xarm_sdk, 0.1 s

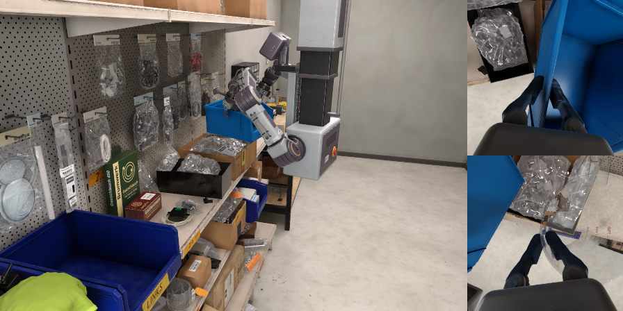R 425 -274 382, 42 21 -88, 64 -76 12, 3. L 415 44 378, 42 -28 -86, -17 -96 22, 3. Base. Camera -463 1534 768, 46 -82 -33, -87 -49 1
right.set_servo_cartesian([425.3, -273.7, 381.8, 172.3, -27.1, 43.6])
right.set_gripper_position(34)
left.set_servo_cartesian([415.2, 43.7, 377.8, 165.5, -26.8, -3.3])
left.set_gripper_position(36)
base.move(0.0, 0.0, 0.0)

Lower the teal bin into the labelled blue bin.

right.set_servo_cartesian([425.3, -273.1, 382.0, 172.1, -27.1, 43.7])
right.set_gripper_position(0)
left.set_servo_cartesian([415.3, 44.2, 378.3, 165.2, -26.8, -3.2])
left.set_gripper_position(0)
base.move(-8.2, 44.3, 0.7)
